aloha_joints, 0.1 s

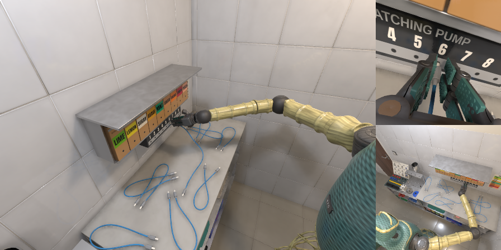R joints 72 55 101 93 -157 -42 -114, 993 -367 247, 91 -1 -42, -1 -100 0, 16. Torso joints 782. Base. Camera 462 489 919, 37 -73 -57, -90 -44 -2
[1.251, 0.961, 1.757, 1.628, -2.746, -0.737, -1.981, 0.14, 0.782, 0.000, 0.000, 0.000]

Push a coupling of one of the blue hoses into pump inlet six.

[1.248, 0.956, 1.760, 1.618, -2.761, -0.727, -1.974, 0.00, 0.782, 0.000, 0.000, 0.000]
